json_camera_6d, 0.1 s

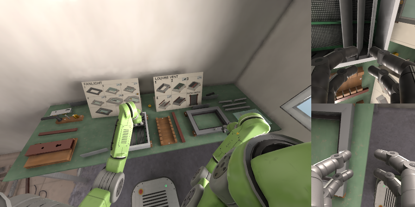R 454 190 635, 25 42 87, 31 82 -48, 36, tips 18 -26 147, 18 26 147, -18 26 147, -18 -26 147. L -115 110 738, 7 30 95, -19 -93 31, 17, tips 18 17 146, 18 -16 146, -18 -17 147, -18 17 147. Base. Camera 745, 0 -66 -76
{"right": {"position": [0.454, 0.190, 0.635], "rotation": [0.915, -0.396, -0.077, 0.313, 0.817, -0.484], "gripper": 0.036, "thumb": [0.018, -0.026, 0.147], "index": [0.018, 0.026, 0.147], "middle": [-0.018, 0.026, 0.147], "ring": [-0.018, -0.026, 0.147]}, "left": {"position": [-0.115, 0.110, 0.738], "rotation": [-0.979, 0.204, 0.011, -0.191, -0.931, 0.310], "gripper": 0.017, "thumb": [0.018, 0.017, 0.146], "index": [0.018, -0.016, 0.146], "middle": [-0.018, -0.017, 0.147], "ring": [-0.018, 0.017, 0.147]}, "base": [0.000, 0.000, 0.000]}

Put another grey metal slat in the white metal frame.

{"right": {"position": [0.453, 0.190, 0.635], "rotation": [0.914, -0.397, -0.078, 0.314, 0.817, -0.485], "gripper": 0.035, "thumb": [0.018, -0.026, 0.147], "index": [0.018, 0.026, 0.147], "middle": [-0.018, 0.026, 0.147], "ring": [-0.018, -0.026, 0.147]}, "left": {"position": [-0.116, 0.110, 0.738], "rotation": [-0.979, 0.205, 0.012, -0.192, -0.931, 0.310], "gripper": 0.018, "thumb": [0.018, 0.017, 0.146], "index": [0.018, -0.016, 0.146], "middle": [-0.018, -0.017, 0.146], "ring": [-0.018, 0.017, 0.147]}, "base": [0.019, 0.018, 0.029]}
